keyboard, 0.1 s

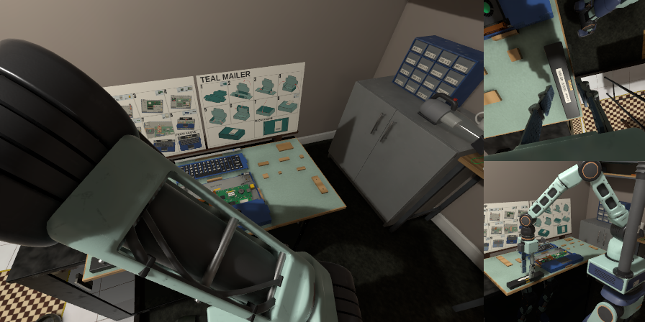R -327 614 246, 0 100 0, 28 0 -96, 54. Base. Camera 686, 0 72 69, 100 0 0

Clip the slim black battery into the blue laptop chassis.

> f1
